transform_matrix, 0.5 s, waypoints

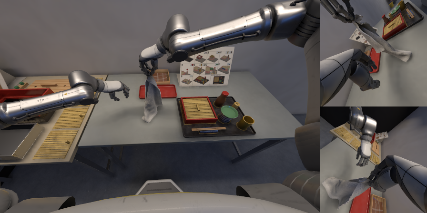R 625 25 1129, 24 1 -97, 24 97 6, 1, tips 17 43 133, 25 60 135, 6 60 135, -11 54 131. L 612 202 973, 24 -2 -97, -48 87 -14, 36, tips 14 -25 134, 25 -76 135, 6 -77 135, -11 -77 131. Base. Head -3 50. Camera 133 -3 1451, 64 -3 -77, -5 -100 0
right matrix: -0.942 0.235 0.238 0.625 0.244 0.970 0.006 0.025 -0.230 0.064 -0.971 1.129; gripper: 0.001; thumb: 0.017 0.043 0.133; index: 0.025 0.060 0.135; middle: 0.006 0.060 0.135; ring: -0.011 0.054 0.131
left matrix: -0.844 -0.481 0.239 0.612 -0.499 0.866 -0.020 0.202 -0.198 -0.137 -0.971 0.973; gripper: 0.036; thumb: 0.014 -0.025 0.134; index: 0.025 -0.076 0.135; middle: 0.006 -0.077 0.135; ring: -0.011 -0.077 0.131
base: 0.000 0.000 0.000
head: -0.051 0.873

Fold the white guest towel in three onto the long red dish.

right matrix: -0.931 0.280 0.233 0.631 0.286 0.958 -0.007 0.034 -0.225 0.061 -0.972 1.133; gripper: 0.000; thumb: 0.018 0.058 0.128; index: 0.023 0.049 0.131; middle: 0.006 0.055 0.133
left matrix: -0.610 -0.708 0.355 0.620 -0.736 0.673 0.077 0.212 -0.294 -0.214 -0.932 0.982; thumb: 0.014 -0.024 0.134; index: 0.025 -0.077 0.136; middle: 0.006 -0.078 0.135; ring: -0.011 -0.078 0.131
head: -0.050 0.873
